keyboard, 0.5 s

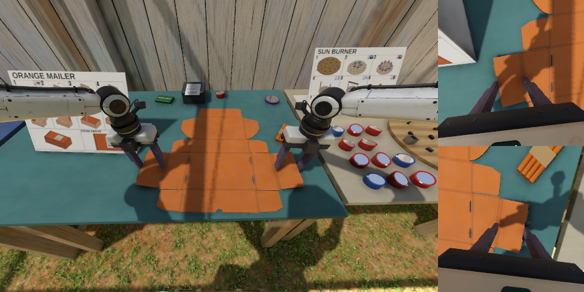R 250 475 334, -5 100 0, 100 5 -2, 72. L -245 476 339, 5 100 0, 100 -5 -1, 72. Base. Head 0 48. Camera 508, 0 74 67, 100 0 0

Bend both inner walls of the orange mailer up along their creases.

R> a26 r33 x2 L> d26 r33 s1 x2
